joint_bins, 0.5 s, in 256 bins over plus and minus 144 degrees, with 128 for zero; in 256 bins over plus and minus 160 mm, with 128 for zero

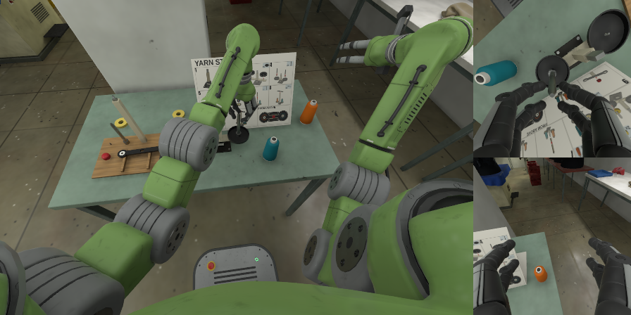R joints 35 4 83 54 51 -103 108, 622 -471 347, 83 -17 -53, -21 -98 -1, 116, tips 18 -66 147, 18 66 147, -18 66 146, -18 -66 147. L joints -29 49 47 13 54 -140 -44, 600 -87 162, -1 0 -100, 59 81 -1, 20, tips 19 18 146, 18 -18 146, -18 -17 147, -18 17 147. Torso joints 585. Base. Camera 103 -11 657, 53 -6 -85, -12 -99 0

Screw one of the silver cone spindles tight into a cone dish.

128 128 128 128 128 128 128 236 128 128 128 128 128 128 128 128 128 128 128 128 129 125 132 128 129 127 181 40 128 128 128 128 128 128 128 128 128 128 128 128 129 128 128 128
